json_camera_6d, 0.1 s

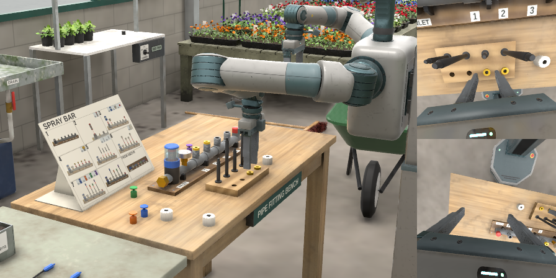R 327 -224 2554, 0 95 31, -44 27 -86, 128. L 145 82 2264, 0 95 30, 43 -27 86, 50. Base. Camera 842, 0 -95 -31
{"right": {"position": [0.327, -0.224, 2.554], "rotation": [0.900, 0.135, -0.415, -0.436, 0.275, -0.857], "gripper": 0.128}, "left": {"position": [0.145, 0.082, 2.264], "rotation": [-0.901, -0.136, 0.412, 0.434, -0.272, 0.859], "gripper": 0.050}, "base": [0.000, 0.000, 0.000]}

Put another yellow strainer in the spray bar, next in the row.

{"right": {"position": [0.327, -0.224, 2.554], "rotation": [0.900, 0.136, -0.415, -0.436, 0.276, -0.857], "gripper": 0.128}, "left": {"position": [0.145, 0.083, 2.264], "rotation": [-0.901, -0.138, 0.412, 0.434, -0.273, 0.858], "gripper": 0.050}, "base": [0.000, 0.000, 0.000]}
